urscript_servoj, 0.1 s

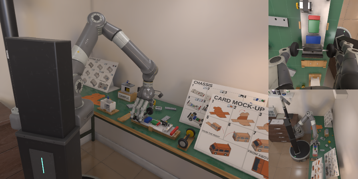R joints 3 38 -68 123 29 61 91, 281 -374 76, -1 0 -100, -90 43 1, 130, tips 0 -79 176, 30 95 176, 0 74 178, -30 95 176. Torso joints 691. Base. Camera -641 -450 539, 93 15 -33, 19 -98 7
servoj([0.0448, 0.6598, -1.1954, 2.1409, 0.5045, 1.0638, 1.5851])
rq_move(37)
set_thumb([0.000, -0.079, 0.176])
set_index([0.030, 0.095, 0.176])
set_middle([0.000, 0.074, 0.178])
set_ring([-0.030, 0.095, 0.176])
set_torso([0.691])
set_base([0.000, 0.000, 0.0000])

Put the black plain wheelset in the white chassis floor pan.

servoj([0.0473, 0.6632, -1.1904, 2.1431, 0.5122, 1.0585, 1.5836])
rq_move(63)
set_thumb([0.000, -0.061, 0.179])
set_middle([0.000, 0.045, 0.180])
set_base([0.000, 0.000, 0.0002])
